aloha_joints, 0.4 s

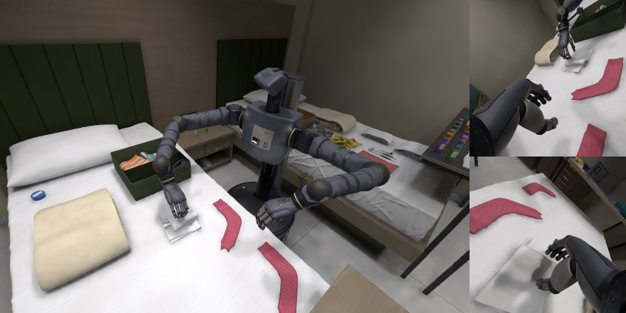R joints 86 32 -95 71 117 -55 -50, 618 -97 661, 0 2 -100, 21 98 2, 55, tips 15 12 124, 21 82 125, 4 82 125, -12 82 122, -27 84 109. L joints 107 74 -100 103 116 -52 -28, 531 290 800, 11 -13 -99, -62 76 -17, 38, tips 15 -20 124, 21 -73 125, 4 -73 125, -13 -74 122, -27 -76 109. Torso joints 414. Base. Camera 1055 478 1437, -68 -47 -56, -60 79 7
[1.876, 1.292, -1.750, 1.801, 2.023, -0.910, -0.486, 0.40, 0.015, -0.020, 0.124, 0.021, -0.073, 0.125, 0.004, -0.073, 0.125, -0.013, -0.074, 0.122, -0.027, -0.076, 0.109, 1.506, 0.561, -1.653, 1.240, 2.050, -0.959, -0.867, 0.57, 0.015, 0.012, 0.124, 0.021, 0.082, 0.125, 0.004, 0.082, 0.125, -0.012, 0.082, 0.122, -0.027, 0.084, 0.109, 0.414, 0.000, 0.000, 0.000]

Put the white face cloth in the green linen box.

[1.872, 1.294, -1.752, 1.801, 2.023, -0.905, -0.489, 0.40, 0.015, -0.019, 0.125, 0.021, -0.074, 0.126, 0.004, -0.074, 0.125, -0.013, -0.073, 0.121, -0.027, -0.076, 0.109, 1.602, 0.389, -1.777, 1.143, 1.955, -1.032, -0.667, 0.42, 0.015, 0.015, 0.124, 0.021, 0.079, 0.125, 0.004, 0.079, 0.125, -0.012, 0.079, 0.122, -0.028, 0.081, 0.109, 0.416, 0.000, 0.000, 0.000]
